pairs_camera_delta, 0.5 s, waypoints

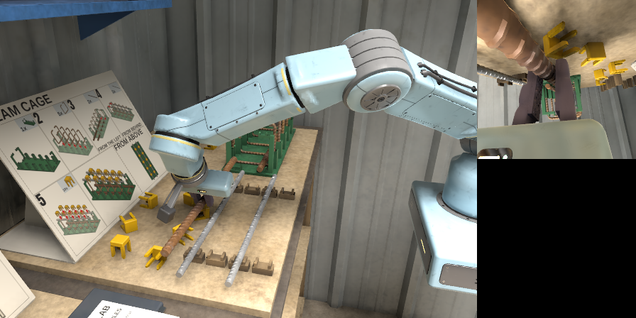R -80 83 826, 13 61 78, -96 -11 24, 15. Base. Camera 468, 0 -92 -39

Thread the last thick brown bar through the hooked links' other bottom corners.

position x=+2 y=-2 z=+8 rotation rx=+0.5 ry=+0.1 rz=-0.4 grip=-15 | base forward=+0 left=+0 turn_left=+0.0
